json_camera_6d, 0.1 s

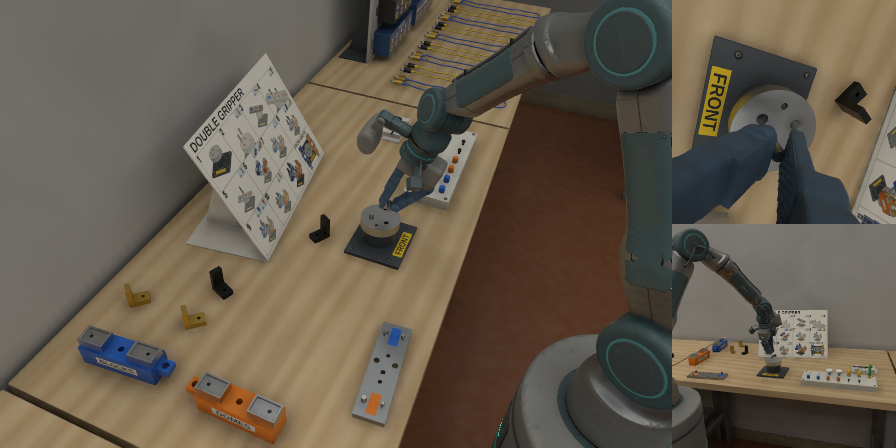R 107 -46 1114, -33 60 73, -86 -51 3, 8. Base. Camera 1695, 3 -74 -67
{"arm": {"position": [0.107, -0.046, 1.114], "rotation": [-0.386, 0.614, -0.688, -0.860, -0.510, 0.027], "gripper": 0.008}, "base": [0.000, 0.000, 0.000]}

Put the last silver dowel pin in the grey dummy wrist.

{"arm": {"position": [0.105, -0.030, 1.124], "rotation": [-0.391, 0.610, -0.689, -0.855, -0.517, 0.028], "gripper": 0.000}, "base": [0.000, 0.000, 0.000]}
